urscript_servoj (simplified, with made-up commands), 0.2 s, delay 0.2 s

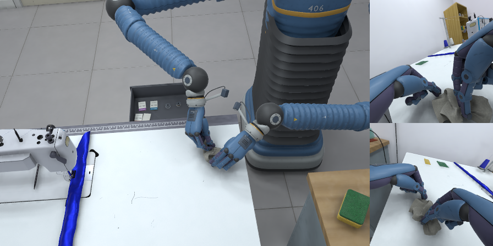R joints 54 83 -54 126 48 -55 91, 638 -419 125, 18 40 -90, 88 -48 -3, 0, tips 17 34 144, 16 49 141, 6 37 71, -9 36 58. L joints 68 1 -72 90 24 -49 68, 706 -405 123, 6 -58 -81, -85 39 -35, 0, tips 25 -48 141, 14 -47 146, 6 -35 80, -9 -31 70. Torso joints 231. Camera 1383 -429 1148, -64 -6 -77, -3 100 -5
right: servoj([0.9370, 1.4415, -0.9467, 2.2068, 0.8404, -0.9636, 1.5924])
right: rq_move(255)
right: set_thumb([0.017, 0.034, 0.144])
right: set_index([0.016, 0.049, 0.141])
right: set_middle([0.006, 0.037, 0.071])
right: set_ring([-0.009, 0.036, 0.058])
left: servoj([1.1846, 0.0254, -1.2508, 1.5692, 0.4218, -0.8493, 1.1951])
left: rq_move(255)
left: set_thumb([0.025, -0.048, 0.141])
left: set_index([0.014, -0.047, 0.146])
left: set_middle([0.006, -0.035, 0.080])
left: set_ring([-0.009, -0.031, 0.070])
set_torso([0.231])

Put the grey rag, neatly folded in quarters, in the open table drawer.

right: servoj([1.0315, 1.3731, -0.9055, 2.1463, 1.0459, -1.2278, 1.5328])
right: set_thumb([0.016, 0.048, 0.142])
right: set_index([0.017, 0.038, 0.136])
right: set_middle([0.006, 0.037, 0.067])
left: servoj([1.1858, 0.0251, -1.2548, 1.5623, 0.4270, -0.8492, 1.1896])
left: set_thumb([0.022, -0.075, 0.132])
left: set_index([0.019, -0.015, 0.125])
left: set_middle([0.006, -0.035, 0.076])
left: set_ring([-0.009, -0.031, 0.066])
